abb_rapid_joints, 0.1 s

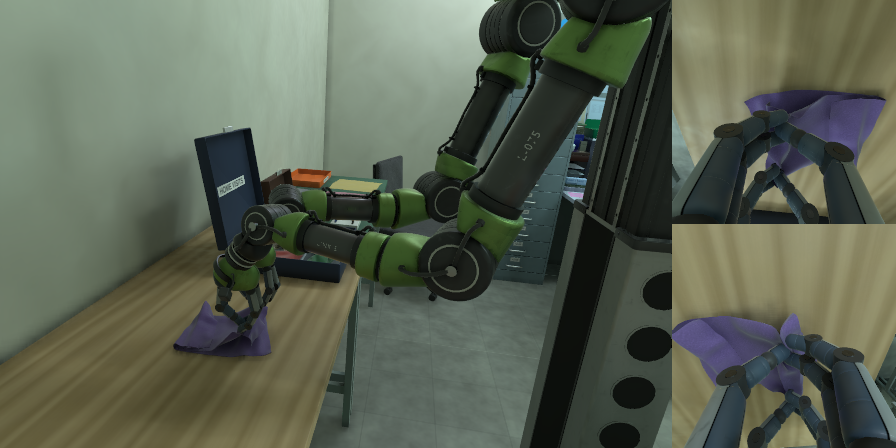R joints -21 14 80 -11 -56 -155, 586 -35 889, -3 8 -100, -100 -1 3, 0, tips 0 -2 144, 12 10 143, -12 6 147. L joints -19 13 81 -10 -56 -156, 586 54 888, -3 -8 -100, 100 1 -3, 0, tips 0 -1 139, 12 -4 144, -12 -2 143. Torso joints 745. Base. Camera 291 768 1356, 14 -94 -31, -99 -16 5
T_ROB_R: MoveAbsJ [-20.9,13.8,79.6,-11.3,-56.1,-154.8], vmax, fine, tool0;
T_ROB_R: g_MoveTo 0.0;
T_ROB_R: Set_thumb [0.0,-1.9,143.8];
T_ROB_R: Set_index [11.5,9.9,143.0];
T_ROB_R: Set_middle [-11.5,5.9,146.6];
T_ROB_L: MoveAbsJ [-18.8,12.6,81.0,-10.3,-56.0,-155.9], vmax, fine, tool0;
T_ROB_L: g_MoveTo 0.0;
T_ROB_L: Set_thumb [0.0,-1.0,139.5];
T_ROB_L: Set_index [11.5,-4.3,144.3];
T_ROB_L: Set_middle [-11.5,-1.8,143.4];
Set_torso [745.4];
Set_base [0.0,0.0,0.0];

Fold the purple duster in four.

T_ROB_R: MoveAbsJ [-21.0,13.5,79.8,-11.3,-56.0,-154.8], vmax, fine, tool0;
T_ROB_R: Set_thumb [0.0,24.2,125.1];
T_ROB_R: Set_index [11.5,-2.9,137.1];
T_ROB_R: Set_middle [-11.5,-20.1,132.4];
T_ROB_L: MoveAbsJ [-18.9,12.5,80.9,-10.4,-55.8,-155.7], vmax, fine, tool0;
T_ROB_L: Set_thumb [0.0,-16.5,129.9];
T_ROB_L: Set_index [11.5,13.6,134.3];
T_ROB_L: Set_middle [-11.5,13.2,134.9];
Set_base [0.0,-0.2,0.0];
